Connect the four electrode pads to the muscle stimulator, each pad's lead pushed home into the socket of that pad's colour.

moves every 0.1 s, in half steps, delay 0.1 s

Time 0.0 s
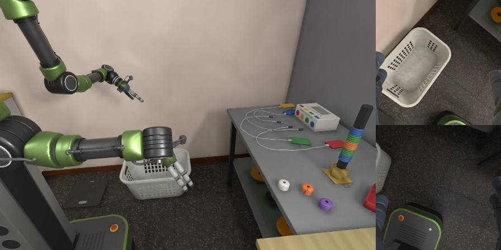C531 R481625377526593526553508416126t500425646i512574647m488574647e390565342 L407624547551582524559487420126t500575645i512426647m488426647e350568464

R498498499 L498498499
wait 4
R499500498
L499498498
hold
hold
R498498499 L498498499502504501500t500499500i500501500m500501500
R495494497 L498498499512520505500t500491500i500509500m500509500
R492486494499500498500 L498498499526540511500t500488500i500512500m500512500
R484474488498500494500 L499498498545570520500t500489500i500511500m500511500
R479464483496502493500 L499498498560594527500t500489500i500511500m500511500
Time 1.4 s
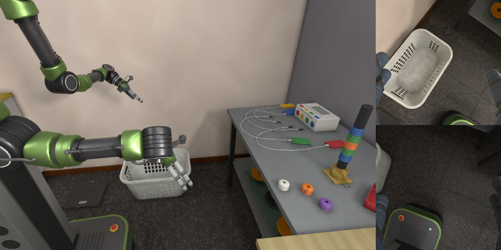C531 R481624377526593526553508416126t500425646i512574647m488574647e389566342 L407624547551582524552492415117t500568646i512434647m488434647e351568465

R473456479496502493500 L499498498569612532500t500489500i500511500m500511500
R471452477496502493500 L498498499572618536500t500489500i500511500m500511500
R471450477495502491500 L499498496575622537500t500489500i500511500m500511500
R471452477495502491500 L499496496575622537500t500489498i500511497m500511497
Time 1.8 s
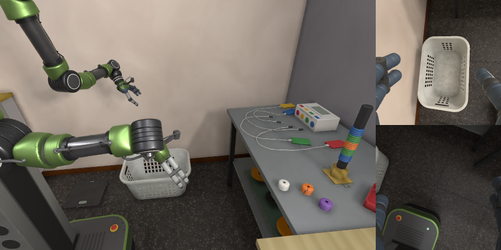C531 R477618374530592523553504415126t500425646i512574647m488574647e383567341 L407625548552582525499530405091t500555646i512447647m488447647e353567468

R471452477495502491500 L499496496575622537500t500497500i500502500m500502500
R473450477496502493500 L497498497575622539500t500486499i500511500m500511500
R471450477496502493500 L497498497577622538500t500496500i500503500m500503500
R473450479495502491500 L497498497577622538500t500485498i500513498m500513498
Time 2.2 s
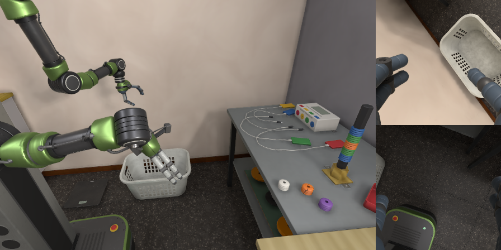C531 R473610370535591521552500414126t500425646i512574647m488574647e377568341 L407624547552582525437556446074t500546645i512455646m488455646e354568464

R471452477495502491500 L497498497572614536500t500503498i500499498m500499498
R471450477495502491500 L495496497565604531500t500496499i500503500m500503500
R471452477496500493500 L491486496551584525500t500507499i500495499m500495499
R471450479496500493500 L482474497539566520500
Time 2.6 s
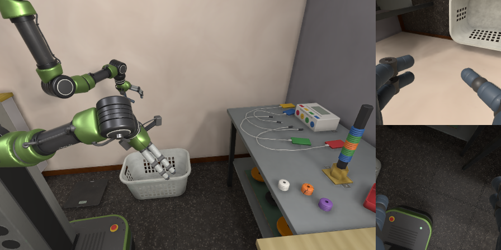C531 R469602367540590518551495414126t500425646i512574647m488574647e371569340 L407624547552582524415549518060t500539644i512461645m488461645e351569455

R471452479495502491500 L468448497531554514500
R471452479495502491500 L453422497526548511500
R471450479495502491500 L443404497526546509500
R471450477496502493500 L437396497524546510500
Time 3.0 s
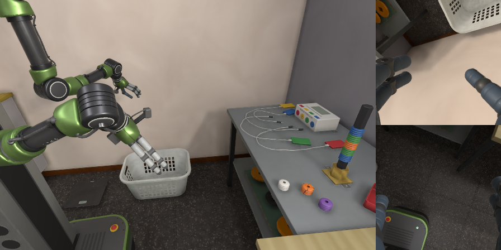C531 R465595364544589516550490414126t500425646i512574647m488574647e367569340 L403618547552582522424534555067t500543643i512459644m488459644e347569449

R471450477496502493500 L434394496524546510500
R473452477495502491500 L436392495524546512500
R471452479495502491500 L436394495524546512500
R471452479495502491500 L436394495524546512500
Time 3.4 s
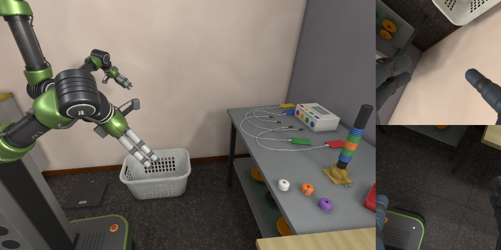C531 R460587360548587513548486414126t500425646i512574647m488574647e363569340 L393601546553583519439522576068t500543643i512458644m488458644e345569443

R471450479493502491500 L434394496524546510500
R471452479494502493500 L436396495524546510500
R476460482496502493500 L447414496521538509500
R482472486 L462438498516530506500
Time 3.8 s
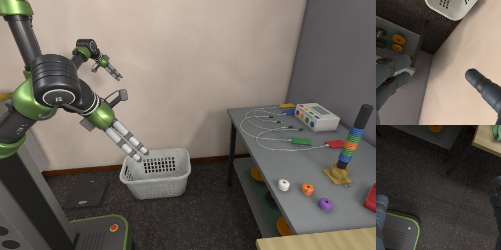C531 R456579357552585510547481414126t500425646i512574647m488574647e360569341 L384585546553583517459508591068t500543643i512458644m488458644e346569442

R490484493 L479464498509518504500
R495492495 L489482499
hold
hold
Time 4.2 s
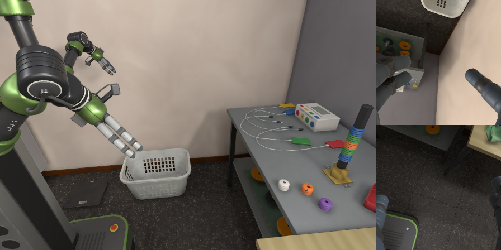C531 R454576355554584509546480413126t500425646i512574647m488574647e358569341 L379577546552584516471500596068t500543643i512458644m488458644e347569444

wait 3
R498498499 L498498499
L495498497
hold
hold
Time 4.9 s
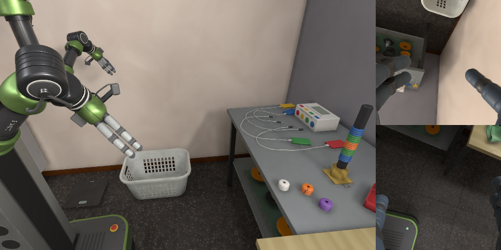C531 R454575355554584509546480413126t500425646i512574647m488574647e358569341 L379576546552584516471500596068t500543643i512458644m488458644e347569444

hold
hold
B501500499
B505502497
R498500499 B512504494
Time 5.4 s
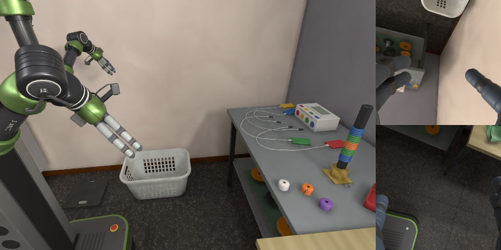C531 R454575355554584509546480413126t500425646i512574647m488574647e359569341 L379576545553584515472500596068t500543643i512458644m488458644e347569444

B518505491
B524507488
B530509485
B536510483
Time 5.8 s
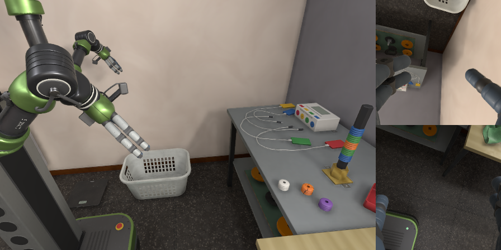C531 R461575355554584507543480412126t500425646i512574647m488574647e364569343 L392576548553584514475500597068t500543643i512458644m488458644e355569446

B540511480
B544513478
B549514475
B553515473
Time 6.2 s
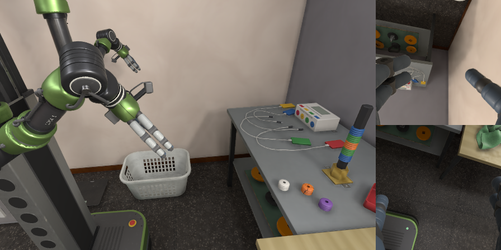C531 R476575355555584504537480409126t500425646i512574647m488574647e377569349 L419576552554584510481500598068t500543643i512458644m488458644e375569452

R502500499 B556516472
L504500499 B559516471
B562517469
B563517468
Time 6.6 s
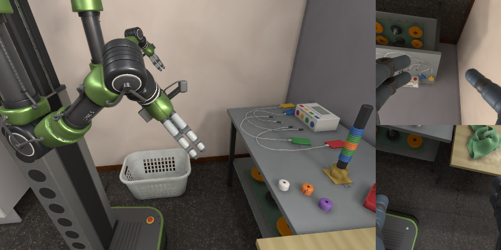C531 R497575353555584499529480407126t500425646i512574647m488574647e397569356 L457577554554584506490500599068t500543643i512458644m488458644e404569459

B564518468
B565518467
B565518467
B564518468
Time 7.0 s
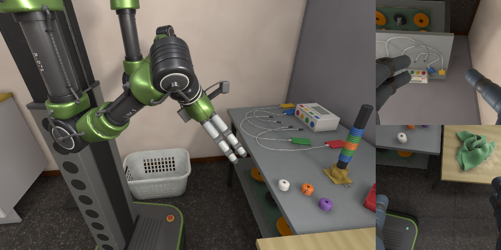C531 R519575348554584493520480404126t500425646i512574647m488574647e420569361 L501577552555584500500500600068t500543643i512458644m488458644e437569463

B563518469
B562517469
B559516470
B556515471
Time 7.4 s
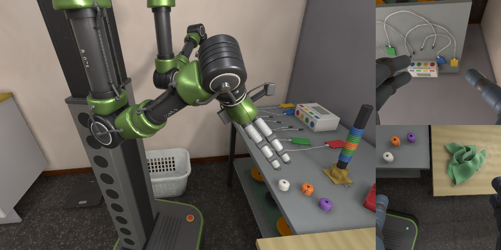C531 R541575342553584488510480403126t500425646i512574647m488574647e444569364 L542577547554584495509500600068t500543643i512458644m488458644e470569464

B553515473
B549514476
B544513478
B539511480
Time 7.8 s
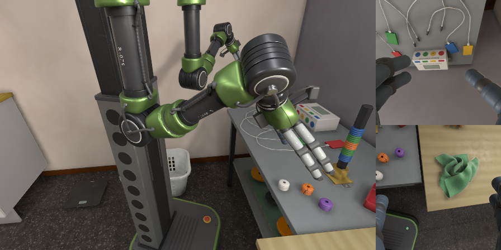C531 R558575335552584484502480402126t500425646i512574647m488574647e464569365 L576577539554584490517500599068t500543643i512458644m488458644e499569462

B535510482
B529508485
B524507488
B518505491
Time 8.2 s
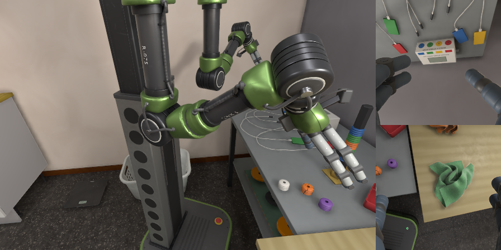C531 R569575330551584481497480402126t500425646i512574647m488574647e477569365 L597577533553584488522500597068t500543643i512458644m488458644e517569460

B512504494
hold
hold
hold
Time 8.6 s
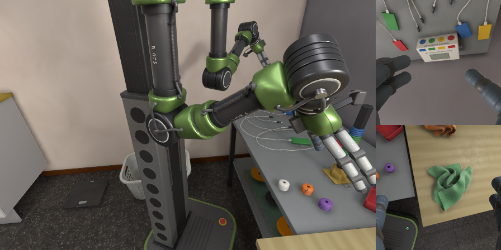C531 R572575328551584481496480402126t500425646i512574647m488574647e481569364 L603577531553584487524500597068t500543643i512458644m488458644e524569459

hold
hold
hold
hold
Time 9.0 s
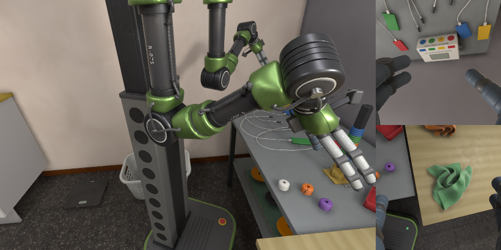C531 R571575328551584480496480402126t500425646i512574647m488574647e481569364 L602576531553584487524500597068t500543643i512458644m488458644e523569459

hold
hold
hold
hold
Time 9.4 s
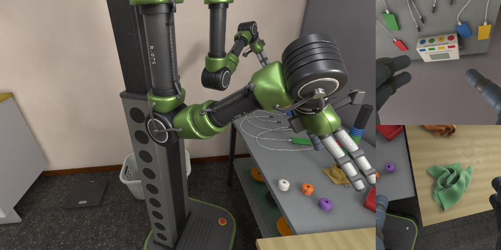C531 R571575328551584480496480402126t500425646i512574647m488574647e482569364 L602577531553584487524500597068t500543643i512458644m488458644e523569459

R498508501e500508500 L498506501e500508500
R498520501e500520500 L498518501e500520500
R498534501e500534500 L498534501e500534500
R498546501e498546501 L498548499e499546498
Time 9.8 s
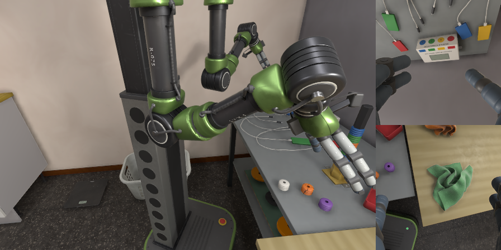C531 R571577328551584481496480402126t500425646i512574647m488574647e481570364 L602578531553584487524500597068t500543643i512458644m488458644e523570459

R498560499e497552503 L498560499e497552497
R498566499e495556504 L498566499e496556495
R498564499e497556503 L498564501e497556497
R498558501e498556501 L498560501e499556498
